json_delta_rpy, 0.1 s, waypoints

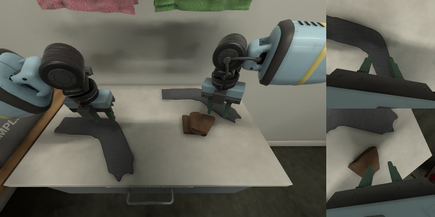R 505 -194 884, -8 -15 -98, -49 -85 17, 41. L 477 200 885, 13 0 -99, 1 -100 0, 42. Base. Head 0 48. Camera 219 0 1221, 67 0 -74, 0 -100 0

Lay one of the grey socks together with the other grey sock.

{"right": {"position": {"x": -0.1, "y": 0.1, "z": 0.0}}, "left": {"position": {"x": -0.2, "y": -0.1, "z": 0.0}, "rotation": {"roll": 0.2, "pitch": -0.1, "yaw": 0.1}}, "base": {"forward": 2.9, "left": -61.9, "turn_left": 0.1}, "head": {"pan": -0.6, "tilt": -0.3}}
